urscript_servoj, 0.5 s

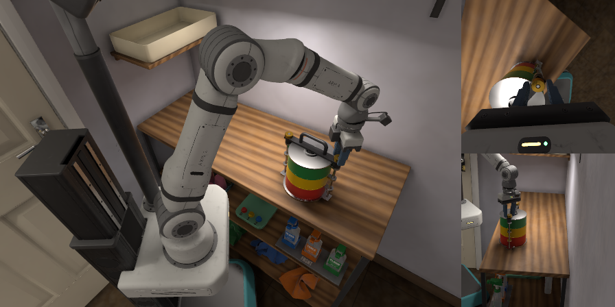R joints -22 20 102 0 58 22, 526 193 217, -1 0 -100, 0 -100 0, 35. Torso joints 433. Base. Camera 236 -379 810, -5 72 -70, 100 0 -7
servoj([-0.3901, 0.3494, 1.7860, 0.0046, 1.0108, 0.3879])
rq_move(174)
set_torso([0.433])
set_base([0.000, 0.000, 0.0000])

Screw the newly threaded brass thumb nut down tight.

servoj([-0.3903, 0.3485, 1.7886, 0.0042, 1.0058, -0.6868])
set_base([0.000, 0.000, 0.0001])
